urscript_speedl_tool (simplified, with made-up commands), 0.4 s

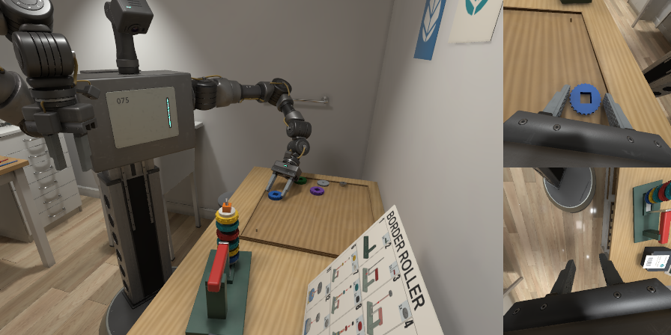R -363 223 528, 0 100 0, 100 0 -7, 45. L 101 523 978, -46 68 -57, -78 0 63, 62. Camera 1377, 0 40 92, 100 -1 0

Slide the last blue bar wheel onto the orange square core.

right: speedl(in_tool([0.000, 0.000, 0.000, 0.00, 0.00, 0.00]), a=5)
right: rq_move(151)
left: speedl(in_tool([-0.011, -0.001, 0.012, 0.00, 0.00, 0.00]), a=5)
left: rq_move(111)
